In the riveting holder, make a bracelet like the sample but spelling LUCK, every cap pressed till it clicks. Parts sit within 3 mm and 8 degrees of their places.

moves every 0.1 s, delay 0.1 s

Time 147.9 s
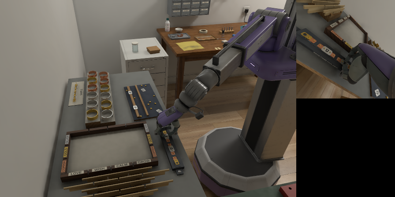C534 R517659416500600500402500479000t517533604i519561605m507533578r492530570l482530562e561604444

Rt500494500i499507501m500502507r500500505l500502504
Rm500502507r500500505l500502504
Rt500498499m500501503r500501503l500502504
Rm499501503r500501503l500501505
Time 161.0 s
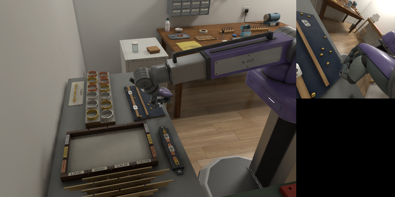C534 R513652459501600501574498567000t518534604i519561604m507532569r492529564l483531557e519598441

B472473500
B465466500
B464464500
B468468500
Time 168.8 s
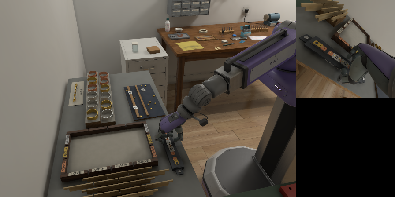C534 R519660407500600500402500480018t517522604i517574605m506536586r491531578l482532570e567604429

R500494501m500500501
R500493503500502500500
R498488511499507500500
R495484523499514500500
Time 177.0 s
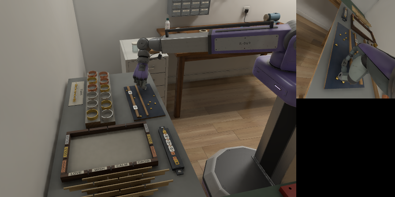C534 R493657507497600502495502400006t518528604i518566605m507533570r492528564l483531556e516602527

R503500498499483498500
R503500497500487499500
R503502498
R502502498
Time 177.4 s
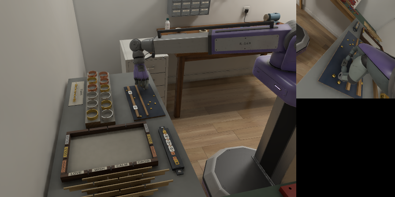C534 R494657506499600500523500403006t518528604i518566605m507533570r492528564l483531556e508603525

hold
hold
hold
R501503500
R501507500
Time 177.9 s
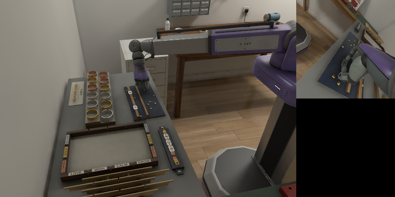C534 R494658505500600500525500403006t518528604i518566605m507533570r492528564l483531556e508604525

R501507500
R500504500
hold
hold
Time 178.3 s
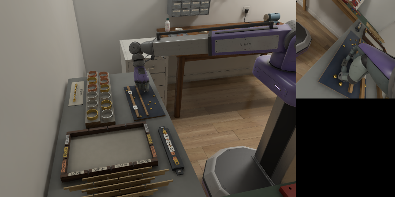C534 R494661505500600500525500403006t518528604i518566605m507533570r492528564l483531556e508606525

hold
Rt500502499i501497499r500500499
Rt500499500i500500499r500500501
Ri500501500r499500500
Rr500500499
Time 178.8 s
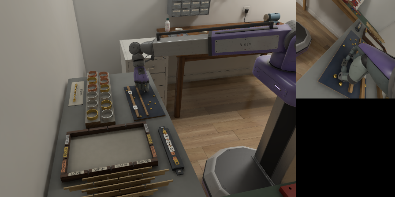C534 R494661505500600500524500403007t518528604i518566605m507533570r492528565l483531556e508606525

Rt500498500i500503501m500500503r500500502l500500502
Rt499495500i499506500m500501508r500500503l500500506
Rt499495500i499507500m500502511r499502507l499501510
Ri499506500m500502511r499502506l499501507
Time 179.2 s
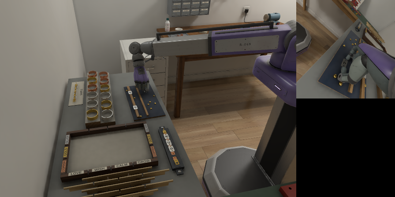C534 R494661505500600500524500403012t517524604i518570605m507533576r492528568l483530560e508606525

Rm499502508r500501505
Ri500501500m499502505r500501504l500501502
R501498501l500501502
R501496501i500499500m500501502r499501504l500501505
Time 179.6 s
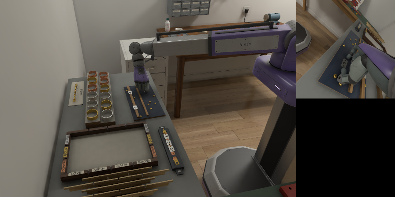C534 R494661505500600500524500403018t517522604i517574605m506536585r492530575l482532566e508606525

R501492500
R501488500
R501488500
hold
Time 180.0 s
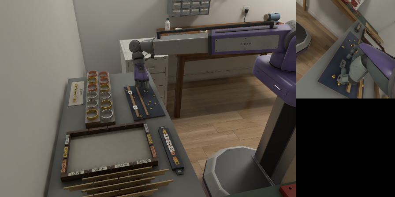C534 R494658505500600500524500403018t517522604i517574605m506536587r491531579l482532570e508604525

hold
hold
R502498501500506500500t500502500i500498500
R503497503500516500500t500505500i500495500
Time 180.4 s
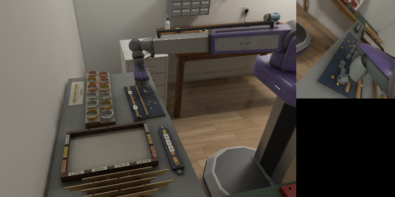C534 R494657505500600500524500403018t517522604i517574605m506536587r491531579l482532570e508603525

R503498503500534500500
R502499501500549500500t500502499i500498499r500500499
R501499500499558500500t501506497i501493497m500499497r501499497l501500498
R501499500499560501500t501500500i500499500m500501500r500500499l500500501
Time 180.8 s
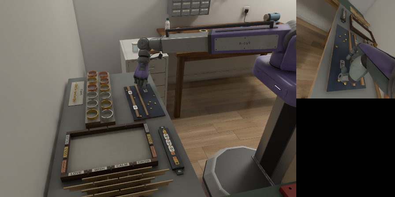C534 R495657506501600500475500403011t517526604i517570605m506536587r491531578l482532570e519602527

R501499500500561501500t500501500i500497500m500501500
R502498500500559501500t500498501i500502501m500501502
R502498501500546501500
R503499503500530502500
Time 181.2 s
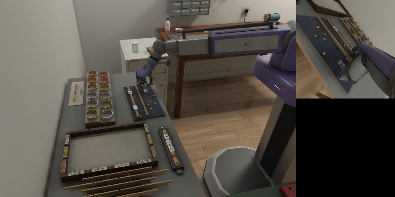C534 R495656506501600499414500450009t517528604i518567605m506536586r491531578l481532570e539602518

R503502503501519502500
R503503503501514501500
R502504501501509501500
R501503501
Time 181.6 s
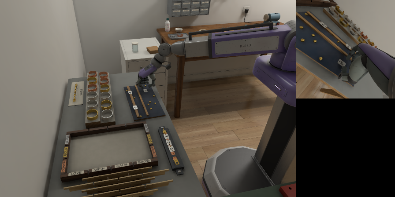C534 R496657507499600499404499474010t517527604i518568605m506537587r491531578l481532570e546602513

R501502500500501500500
hold
hold
hold
R498504498
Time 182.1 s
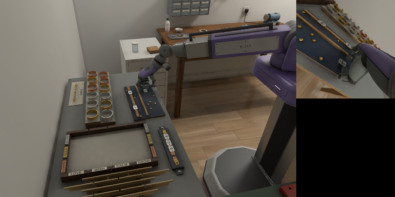C534 R496658507499600499403499476010t517527604i518568605m506537587r491531578l481532570e546603512

R497508496
R497509496
R500506498
hold
